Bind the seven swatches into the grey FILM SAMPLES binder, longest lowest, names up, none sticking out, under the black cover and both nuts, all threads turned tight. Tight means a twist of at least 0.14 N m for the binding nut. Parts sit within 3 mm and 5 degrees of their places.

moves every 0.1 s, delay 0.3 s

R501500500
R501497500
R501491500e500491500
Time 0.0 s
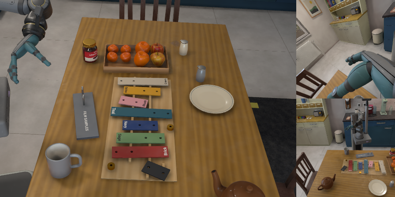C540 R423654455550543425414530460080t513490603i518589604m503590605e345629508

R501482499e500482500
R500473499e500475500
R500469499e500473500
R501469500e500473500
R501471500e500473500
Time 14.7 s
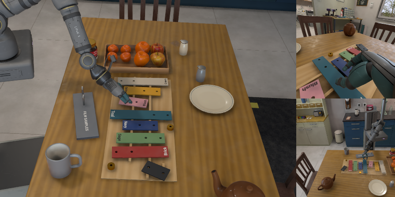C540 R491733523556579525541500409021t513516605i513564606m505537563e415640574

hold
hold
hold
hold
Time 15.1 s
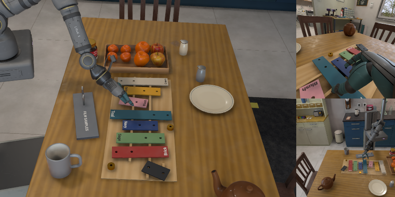C540 R491733523556579525541500409038t512504605i513573606m505537563e415640574

hold
R502501500500502500500
R504504500500504500500
R509508500500508500500
R512511499500512500500
R515513498500515500500
R517515499500516500500
R517515499500516500500
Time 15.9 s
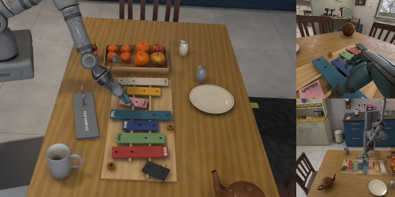C540 R492734522557579522536500407038t512504605i513573606m505537563e417644576

R517516499500516500500
R516516499500515500500
R515517500500514500500
R511517500500510500500
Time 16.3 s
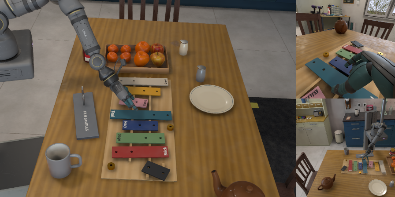C540 R498739522560579511519500402038t512505605i513573606m505537563e419654583

R507517500500507500500
R503515500
R502512500
R501508501
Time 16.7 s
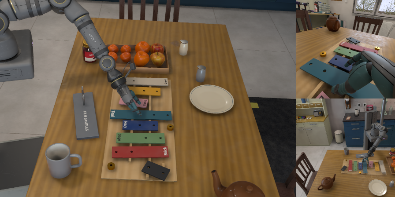C540 R502745521561579503504500400038t512505605i513573606m505537563e420665586

R501504503
R500501504
R500500504
hold
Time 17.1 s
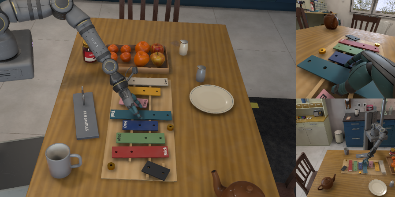C540 R503749522561579501502500400038t512505605i513573606m505537563e420669587

R499500501
hold
hold
hold
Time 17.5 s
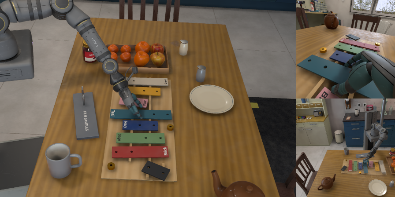C540 R503749523561579501502500400038t512505605i513574606m505537563e420669587

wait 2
R501501497i500500499
R501502496
R501504496
R500505497
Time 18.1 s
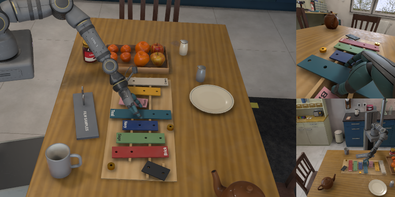C540 R503749523561579501502500400038t512505605i513573605m505537563e420669587

R500504499i500500501
hold
R500501500
hold
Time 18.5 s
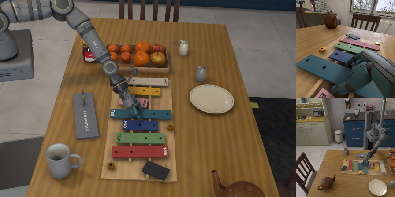C540 R503750522561579501502500400038t513504605i513574605m505537563e421670586

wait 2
Ri500498500
Rt500502500i500496500
hold
Rt500502500i500496500
Rt500502500i500496500
Rt500503500i500496500
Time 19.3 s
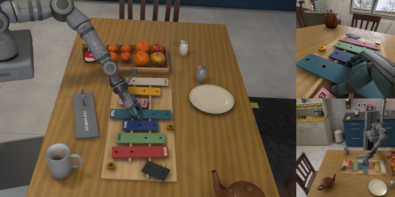C540 R503751522561579501502500400036t513505605i513571606m505537563e421671586

Rt500499500i500499500
Rt501507500i501492499m500500498
Rt501516499i502484498m500500497
Rt501522497i502479496
Rm500500497
Rt501524496i501478495m500500497
Ri502478495
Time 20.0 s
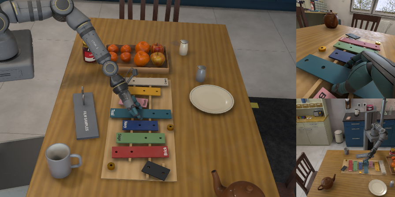C540 R503751522561579501502500400031t513508605i513567605m505537560e421671586

Rm500500497
R500499500
R500494500
R500487500t502523496m500500498
R500475500
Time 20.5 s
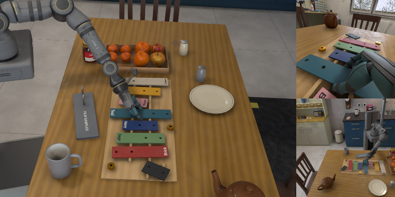C540 R503751522561579501502500400031t513508605i513567605m505537557e421671587

R499464500
R494457499500495500500m500501498
R487457498500489501500
R477469497499480501500
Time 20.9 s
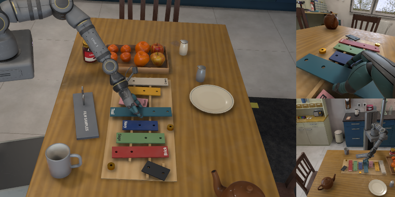C540 R503746522561579501502500400031t513508605i513567605m505537554e420665587

R469483497500473501500e488444461
R464494498500468500500
R463498500501465500500
R463499501501464500500
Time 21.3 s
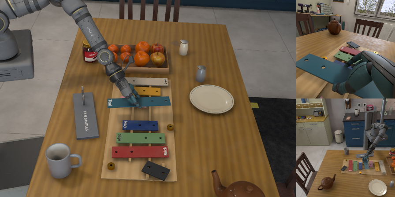C540 R498733521560580509516499401031t513508605i513567605m505538553e417647580

R463499500501464500500
R463499499501464500500e490489458
R463500499501465500500
R462500499501465501500
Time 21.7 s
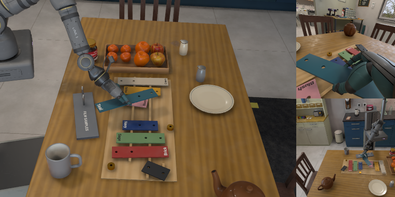C540 R486732521552580531552499415031t513508605i513567605m505538553e413636563

R462501499501465501500
R462501498501465501500
R463501498501465501500
R463500498501465501500
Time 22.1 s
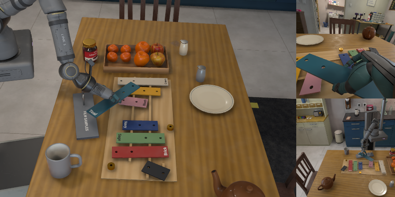C540 R474732522536580549581499442031t513508605i513567605m505538553e411635553

R463501498501465501500
R465501498500467501500
R468501499500470501500
R474504499500476501500
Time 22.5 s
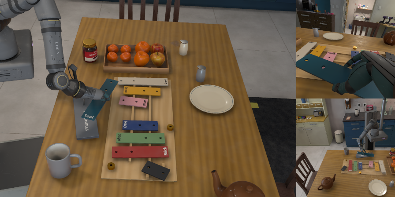C540 R461732522513580559598500478031t513508605i513567605m505538553e411638545

R480507500500481501500
R487510500500487501500
R493512500
R497509501
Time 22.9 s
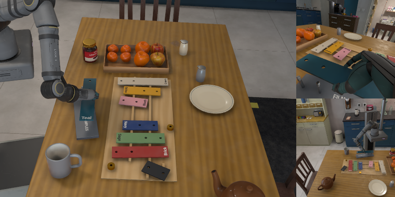C540 R450733521493580560599500511031t513508605i513567605m505538553e412643540

R499505500500499500500
hold
hold
hold
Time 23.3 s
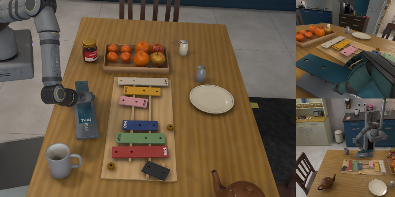C540 R447736521487579559598501520031t513508605i513567605m505538553e413646539

R501500501499501499500
R502501501499501498500
hold
R502500500499500499500
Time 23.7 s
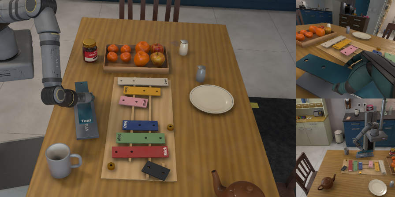C540 R447736521487579559598501520031t513508605i513567605m505538553e413646539

R501502500
R501505500
R500509500
R500512500
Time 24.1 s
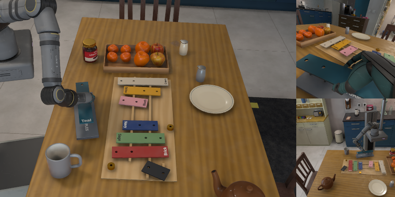C540 R447737521489580559598499520031t513508605i513567605m505538553e413645539

R500517500
R500521500
R500525500
R500525500
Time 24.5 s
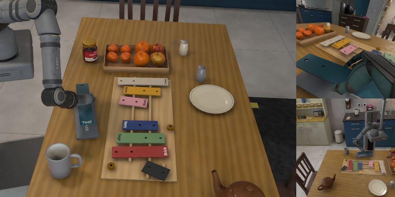C540 R447740521489581558598499520031t513508605i513567605m505538553e414648538

R500521500
R500516500
hold
R500504501
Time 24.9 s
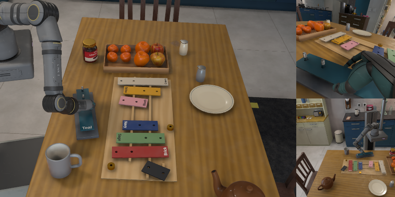C540 R447748521489580558598499520031t513508605i513567605m505538553e415654536

hold
hold
Rt500511499i500489498
Rt499500500i499500500
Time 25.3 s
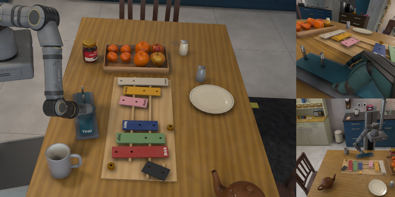C540 R447751521489580558598499520031t514508605i513567605m505538553e415656535

Rt500499500i500501500
Rt500498500i500502500
Rt500498500i500503500
Rt499498500i500504500
